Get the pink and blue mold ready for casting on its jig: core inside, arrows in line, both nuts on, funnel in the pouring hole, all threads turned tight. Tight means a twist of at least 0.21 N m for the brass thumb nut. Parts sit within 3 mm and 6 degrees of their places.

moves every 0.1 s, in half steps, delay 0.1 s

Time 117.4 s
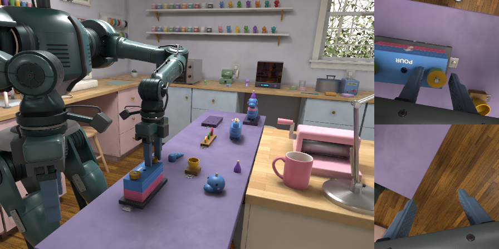C516 R448560343500600500539500408070e374498331 L480577429500600499539500592042e491506501

L525452515500498500500
L549458532500496500500
L570480547500494500500
L582498555502492502500
L584510557502492502500
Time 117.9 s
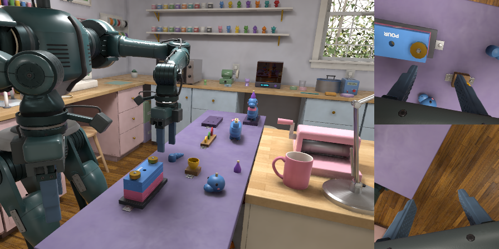C516 R448560343500600500539500408070e374498331 L494569439500600500535500594062e493501512

L584514557500494500500e500500550
L570526547500496500500e499504534
L551542534500496500500
L529548519
L512544510
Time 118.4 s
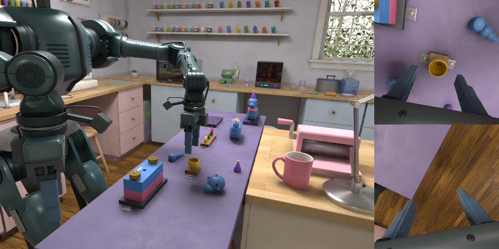C516 R448560343500600500539500408070e374498331 L510577450499600500531501595062e493503520

L504530504
hold
L500500498
hold
hold
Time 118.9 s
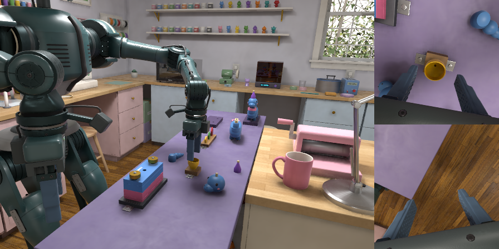C516 R448560343500600500539500408070e374497331 L511582450500600500531500595062e493507520

hold
L500514498500498500492
L500526498
L498530498
L500524498
L500514500
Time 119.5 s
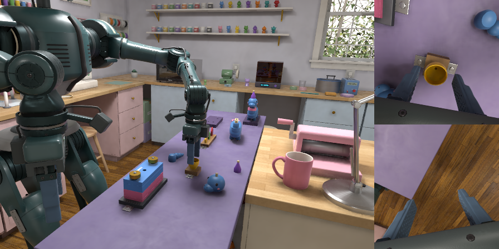C516 R448560343500600500539500408070e374497331 L510586450500600500531500595054e492509519

hold
hold
L500500500500500500479
hold
hold
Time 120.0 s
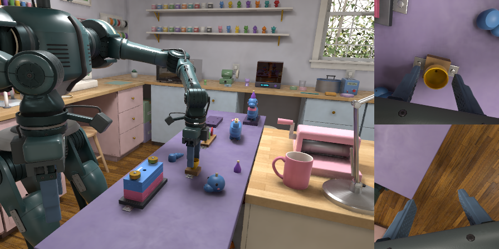C516 R448560343500600500539500408070e374497331 L510588450500600500531500595049e492510518

hold
hold
hold
L500500500500500500495
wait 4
L500478500
L498452498
L490426492500498500500e506456504
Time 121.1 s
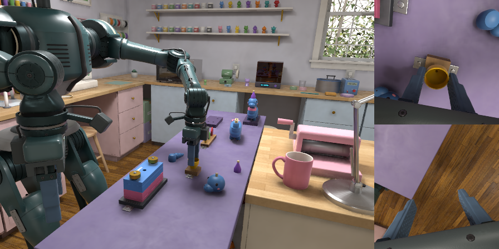C516 R448560343500600500539500408070e374498331 L510586450500600500531500595037e492509519

L479414481502496500500
L461422466502492500500
L442442450500490500500
L432462441500488500500
L427476435500486500500
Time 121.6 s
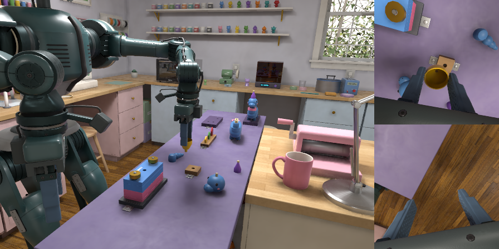C516 R448560343500600500539500408070e374498331 L502567442500600500525500597037e493499515

L425482433500484500500e493492432
L425484435500486500500e491486432
L425486435500486500500e485494433
L430492439500486500500e483498435
L448508454498490500500e484508447
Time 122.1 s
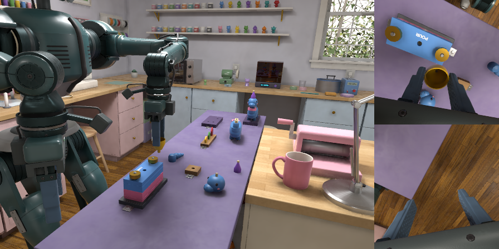C516 R448560343500600500539500408070e374498331 L482561424500600500512500599037e491497497

L467530471498494500500e489516466
L483540485e493522484
L494536494
L500520498
hold
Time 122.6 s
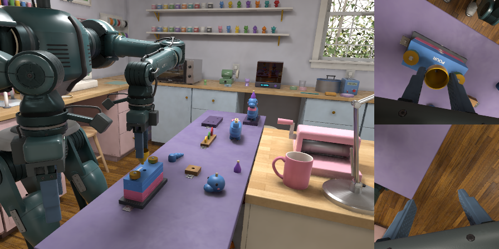C516 R448560343500600500539500408070e374497331 L474568417500600500507500600037e488501489

hold
L500500500
hold
L502502500
L506506498
L508508498
L506508498
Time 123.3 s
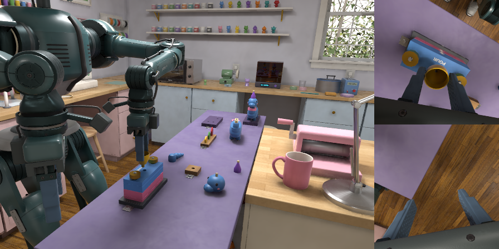C516 R448560343500600500539500408070e374497331 L474570416500600500507500600037e488502488

L502508500
L500508500
L500508500
L500510500
L500510500
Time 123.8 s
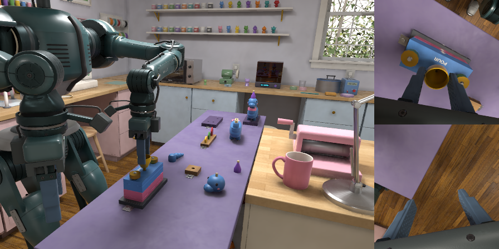C516 R448560343500600500539500408070e374497331 L475572416500600500507500600037e488503488

L500510500
L500510500
L500508500
L500504500
hold
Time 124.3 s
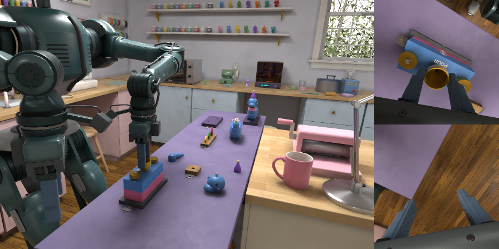C516 R448560343500600500539500408070e374497331 L475574416500600500507500600037e488505488

hold
L500502500500498500514
hold
L500502500500500500500
hold
hold
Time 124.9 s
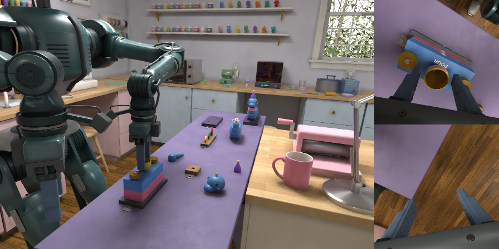C516 R448560343500600500539500408070e374498331 L475575416500600500506500600051e488505488

hold
L500490500
L500470500
L500446510500498500539
L501430526500494500500
L502436550500488500500e518458549
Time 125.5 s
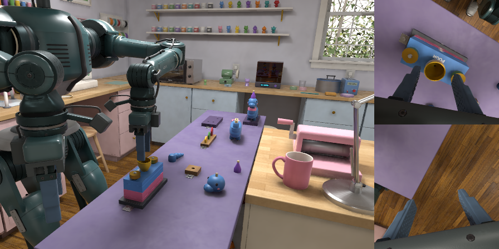C516 R448560343500600500539500408070e374497331 L475566418500600500505500600057e489502489

L503456576502484500500
L504472592502482500500
L502478594500480502500
L502478594500478502500
L502480592502480500500
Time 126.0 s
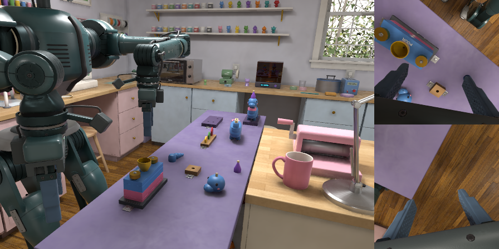C516 R448560343500600500539500408070e374498331 L475556440500600499489501599090e493494509

L501484580502482500500e497486580
L502488560502486500500e494484558
L501494536
L501498514502498502500
hold
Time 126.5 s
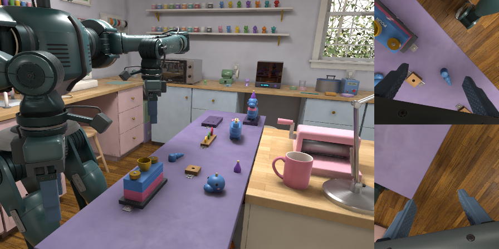C516 R448560343500600500539500408070e374497331 L475552456500600500477500597090e493491528

L500500500500500500500
hold
hold
hold
hold
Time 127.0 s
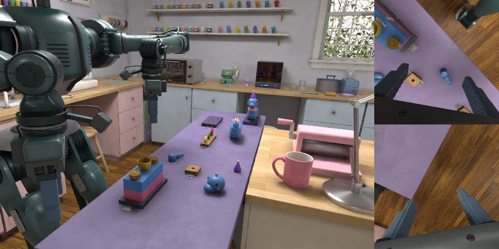C516 R448560343500600500539500408070e374497331 L475552456500600500477500597090e493491528

hold
hold
hold
hold
hold
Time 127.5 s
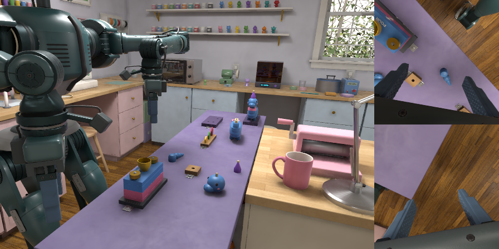C516 R448560343500600500539500408070e374497331 L475552456500600500477500597090e493491528

done
